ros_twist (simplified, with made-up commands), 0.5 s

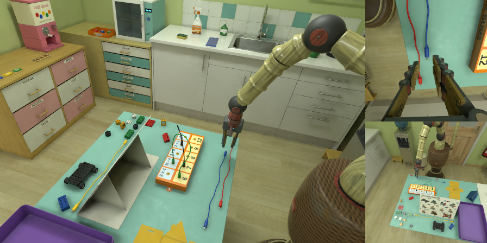R 531 -249 87, 1 -18 -98, 100 3 0, 30. Base. Camera 486 689 887, 25 -76 -60, -93 -36 6

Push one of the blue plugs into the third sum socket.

twist: {linear: {x: 0.006, y: 0.039, z: -0.123}, angular: {x: 0.00, y: 0.00, z: 0.00}}
gripper: {position: 0.024}
cmd_vel: {linear: {x: 0.000, y: 0.000}, angular: {z: 0.000}}
